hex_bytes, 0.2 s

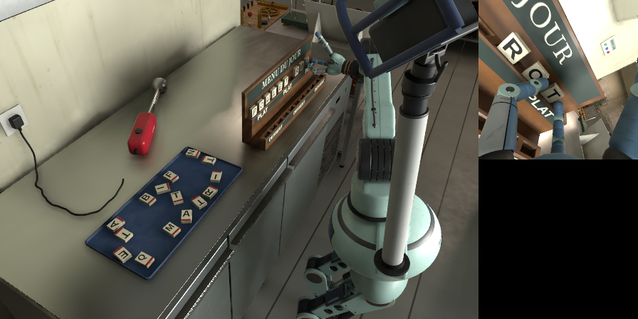R 299 812 1568, -85 3 53, 46 -45 76, 99, tips 0 -26 146, 98 57 127, -29 17 146. Base. Camera 971, -1 66 75, 100 1 0

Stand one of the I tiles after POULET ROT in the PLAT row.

8E466770E90C7299734C8800800800800800800800800800800800800
